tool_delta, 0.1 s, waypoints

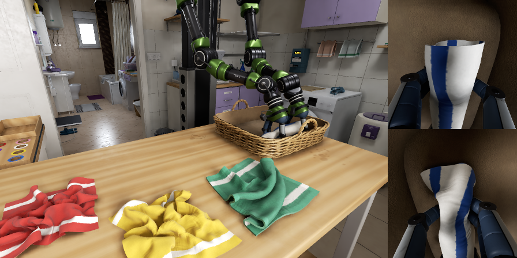R 343 358 791, 0 100 0, -51 0 86, 5, tips 0 -11 146, 12 11 147, -12 11 147. L 464 358 862, 0 100 0, 50 0 -86, 29, tips 0 23 146, 12 -22 147, -12 -23 147. Base. Camera 1263, 0 36 93, 100 0 0

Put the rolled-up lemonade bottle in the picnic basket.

R500500500499500500517t500485501i500515502m500515501 L499501500499500499511t500510501i500489501m500490500 B500500500
